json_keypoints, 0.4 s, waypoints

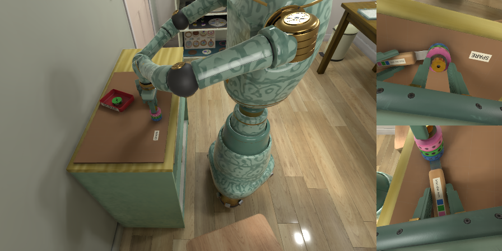R 501 -86 28, -11 69 -71, 99 16 0, 27. L 486 19 81, 0 0 -100, 20 98 0, 34. Base. Camera 397 739 728, -6 -67 -74, -99 15 -6
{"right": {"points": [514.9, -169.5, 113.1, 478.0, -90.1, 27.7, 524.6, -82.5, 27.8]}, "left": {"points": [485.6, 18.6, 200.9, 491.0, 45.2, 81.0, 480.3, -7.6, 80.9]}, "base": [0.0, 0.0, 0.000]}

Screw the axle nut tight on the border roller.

{"right": {"points": [515.1, -169.7, 113.4, 491.5, -87.9, 28.2, 511.3, -84.6, 28.2]}, "left": {"points": [485.2, 18.4, 201.0, 467.4, 39.2, 81.1, 502.5, -1.7, 80.9]}}
